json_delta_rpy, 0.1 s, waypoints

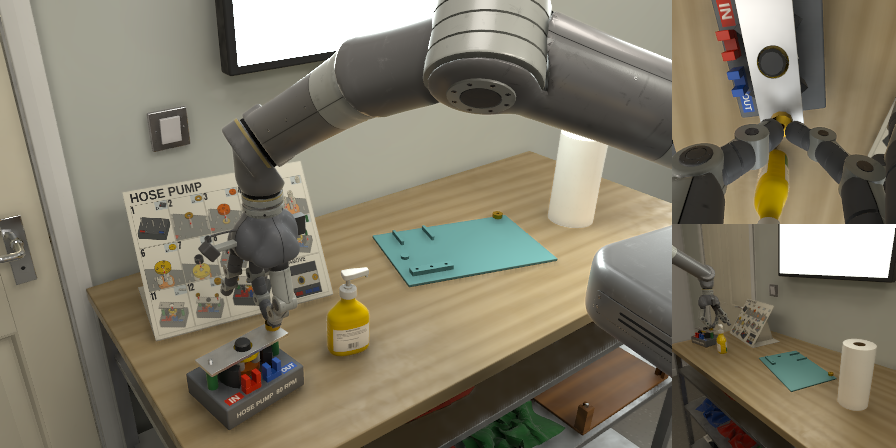R 487 453 955, 0 0 -100, 99 11 0, 0, tips 0 -13 176, 30 102 174, 0 11 179, -30 97 176. Base. Camera -308 716 1535, 80 -38 -46, -44 -90 -1

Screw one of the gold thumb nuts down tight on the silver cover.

{"arm": {"position": {"x": -1.1, "y": -1.8, "z": -1.3}, "rotation": {"roll": 0.2, "pitch": 0.1, "yaw": -36.1}, "thumb": {"thumb_x": 0.0, "thumb_y": 11.6, "thumb_z": -5.3}, "index": {"index_x": 0.0, "index_y": 6.8, "index_z": -4.3}, "middle": {"middle_x": 0.0, "middle_y": -21.7, "middle_z": -10.8}, "ring": {"ring_x": 0.0, "ring_y": -0.5, "ring_z": 0.2}}}
